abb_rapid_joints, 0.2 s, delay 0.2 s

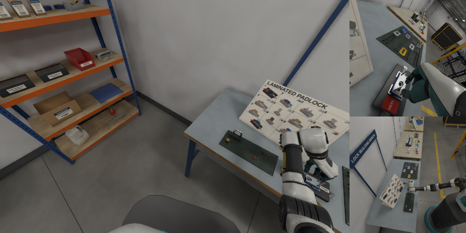R joints 33 22 59 -20 -101 98, 453 -533 74, -2 -4 -100, -41 -91 4, 7, tips 15 31 125, 15 62 125, 6 43 74, -10 40 66, -22 39 59. Torso joints 441. Base. Camera 70 16 691, 66 18 -73, 26 -96 0
MoveAbsJ [32.5,22.2,59.4,-20.4,-101.2,97.9], vmax, fine, tool0;
g_MoveTo 6.6;
Set_thumb [15.1,31.3,124.7];
Set_index [15.3,62.4,125.5];
Set_middle [6.3,43.4,73.9];
Set_ring [-9.7,40.3,65.6];
Set_little [-21.7,39.5,59.0];
Set_torso [441.3];
Set_base [0.0,0.0,0.0];

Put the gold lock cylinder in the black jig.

MoveAbsJ [33.7,23.4,64.5,-20.3,-106.7,94.8], vmax, fine, tool0;
g_MoveTo 6.4;
Set_thumb [15.1,30.7,124.7];
Set_index [15.3,62.3,125.5];
Set_middle [6.3,43.4,74.1];
Set_ring [-9.8,40.5,65.2];
Set_little [-21.4,39.6,58.4];
Set_base [0.1,-0.1,0.0];
